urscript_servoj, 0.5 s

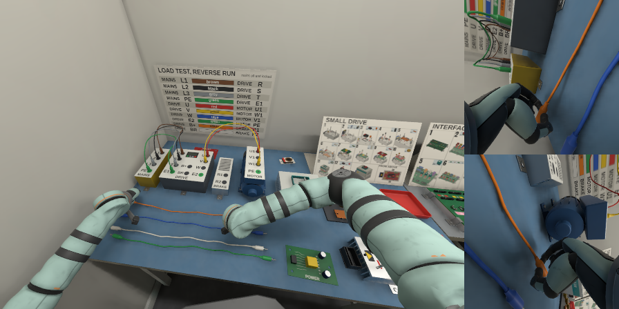R joints 71 34 -94 108 90 -140 155, 406 -159 18, -14 -49 -86, 96 -27 0, 1, tips 15 29 89, 16 49 91, 5 36 54. L joints 20 37 -16 98 29 -77 24, 535 361 18, 13 48 -86, -96 27 0, 1, tips 15 -29 89, 15 -49 91, 5 -36 54. Torso joints 267. Base. Head -7 36. Camera 133 -10 602, 74 -10 -66, -12 -99 1
servoj([1.2338, 0.5936, -1.6486, 1.8932, 1.5687, -2.4391, 2.7054]) # right
rq_move(253) # right
set_thumb([0.015, 0.029, 0.089]) # right
set_index([0.016, 0.049, 0.091]) # right
set_middle([0.005, 0.036, 0.054]) # right
servoj([0.3502, 0.6524, -0.2799, 1.7047, 0.5143, -1.3374, 0.4223]) # left
rq_move(251) # left
set_thumb([0.015, -0.029, 0.089]) # left
set_index([0.015, -0.049, 0.091]) # left
set_middle([0.005, -0.036, 0.054]) # left
set_torso([0.267])
set_base([0.000, 0.000, 0.0000])
set_head([-0.1206, 0.6204])

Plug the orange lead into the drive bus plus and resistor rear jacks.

servoj([1.3365, 0.6004, -1.6920, 1.9369, 1.6648, -2.4267, 2.7505]) # right
rq_move(255) # right
set_thumb([0.016, 0.035, 0.086]) # right
set_index([0.017, 0.042, 0.087]) # right
set_middle([0.005, 0.037, 0.052]) # right
servoj([0.3634, 0.6586, -0.2539, 1.7591, 0.5667, -1.4230, 0.4323]) # left
rq_move(255) # left
set_thumb([0.015, -0.035, 0.086]) # left
set_index([0.016, -0.041, 0.087]) # left
set_middle([0.005, -0.037, 0.053]) # left
